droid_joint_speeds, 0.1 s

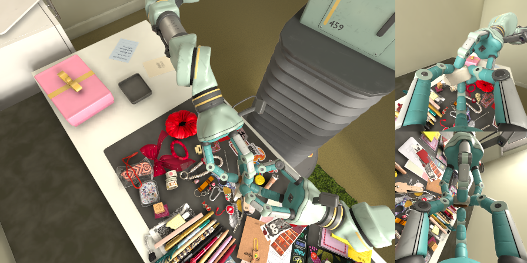R joints 80 40 -82 106 -101 37 -147, 563 -24 217, 33 83 -46, 82 -1 57, 24, tips 0 -24 146, 22 13 146, -9 5 141. L joints 39 34 -42 99 131 -35 67, 559 -5 214, 34 -94 6, -78 -25 57, 31, tips 0 23 145, 21 -11 145, -21 -11 145. Torso joints 345. Camera 722 -20 664, -36 -27 -90, -66 75 4

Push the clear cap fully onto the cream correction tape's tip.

[0.00, 0.00, 0.00, 0.00, 0.00, 0.00, 0.00, 0.81, 0.000, -0.032, 0.005, 0.026, 0.022, 0.006, -0.022, 0.012, 0.006, 0.00, 0.00, 0.00, 0.00, 0.00, 0.00, 0.00, 0.89, 0.000, 0.000, 0.000, 0.000, 0.000, 0.000, 0.000, 0.000, 0.000, 0.000]
